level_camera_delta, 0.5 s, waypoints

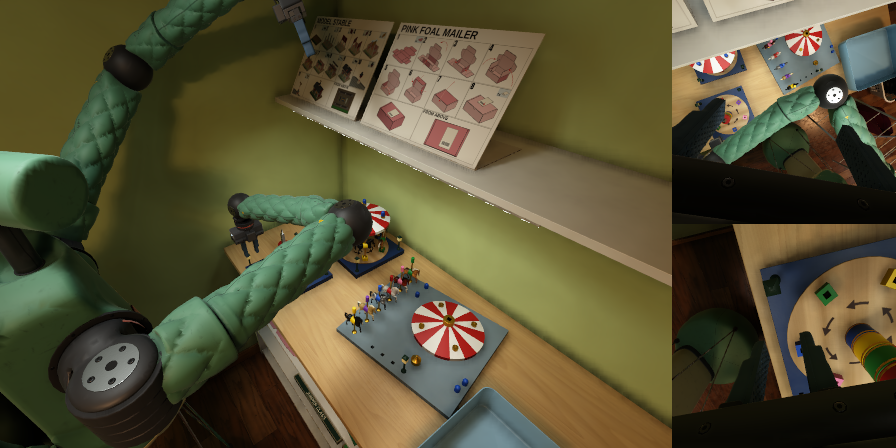R -355 831 1010, 0 100 0, 80 0 60, 32. L -68 134 922, 33 94 -12, 6 -15 -99, 110. Base. Camera 968, -2 58 82, 100 4 0

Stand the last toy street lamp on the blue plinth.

R582501399499497499500 L501500500500500500500 B500500500
